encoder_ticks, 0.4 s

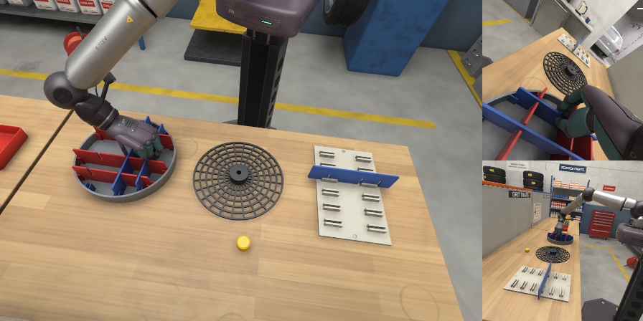R joints 1 81 -31 50 -116 -90 34, 614 -28 59, -1 7 -100, -32 94 7, 0, tips 15 39 124, 25 53 126, 7 53 126, -10 43 56, -22 42 51. Torso joints 826. Base. Camera 893 352 630, -54 -22 -82, -45 89 5
2059,2966,1699,2612,727,1029,2436,0,15,39,124,25,53,126,7,53,126,-10,43,56,-22,42,51,826,0,0,2048

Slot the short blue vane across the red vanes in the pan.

2055,2948,1695,2624,724,1021,2438,9,15,33,124,24,59,126,7,59,126,-10,43,56,-22,42,51,826,0,0,2048
